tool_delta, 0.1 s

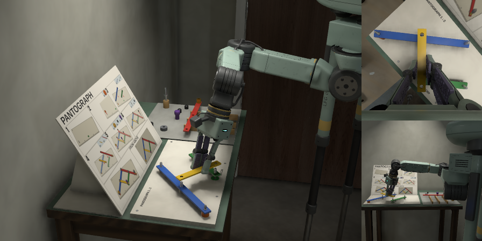R 58 640 1079, -27 94 -20, -59 0 81, 19. Base. Camera 706, 0 42 91, 100 0 0

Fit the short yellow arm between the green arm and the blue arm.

R498501505500500500481 B500500500
